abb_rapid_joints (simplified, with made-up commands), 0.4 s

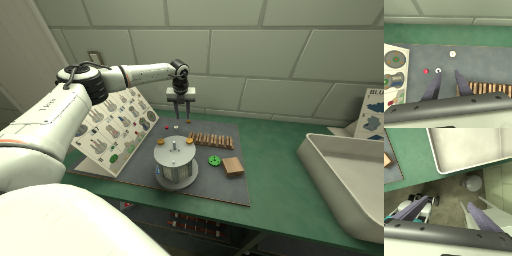R joints -12 130 27 103 -49 90 -153, 383 -348 289, 0 0 -100, 0 -100 0, 128. L joints 101 47 -104 68 -92 79 -126, 615 402 114, 21 13 -97, 54 -84 0, 42. Torso joints 369. Head 32 38. Camera 143 46 490, 67 42 -62, 53 -85 0
T_ROB_R: MoveAbsJ [-11.7,130.4,26.7,103.1,-49.2,90.4,-152.9], v10, fine, tool0;
T_ROB_R: g_MoveTo 128.0;
T_ROB_L: MoveAbsJ [101.3,46.7,-103.7,68.1,-92.4,79.4,-125.7], v10, fine, tool0;
T_ROB_L: g_MoveTo 42.5;
Set_torso [368.6];
Set_head [32.2,38.0];

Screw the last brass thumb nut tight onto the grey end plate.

T_ROB_L: MoveAbsJ [93.1,32.8,-102.7,40.7,-93.7,70.5,-134.9], v300, fine, tool0;
